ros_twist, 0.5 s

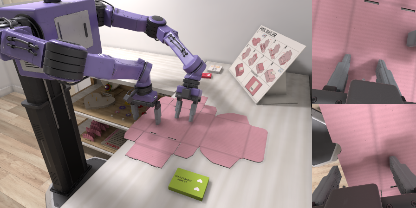R 421 -28 814, 6 -1 -100, 99 -13 6, 94. L 566 20 820, -6 -47 -88, -99 13 0, 50. Base. Camera 736 -750 1336, -31 81 -50, 94 34 -3

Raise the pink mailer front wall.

right_twist: {linear: {x: 0.013, y: -0.002, z: 0.001}, angular: {x: 0.00, y: 0.00, z: 0.01}}
right_gripper: {position: 0.094}
left_twist: {linear: {x: -0.001, y: 0.000, z: -0.003}, angular: {x: 0.00, y: 0.00, z: 0.00}}
left_gripper: {position: 0.050}
cmd_vel: {linear: {x: 0.000, y: 0.000}, angular: {z: 0.000}}
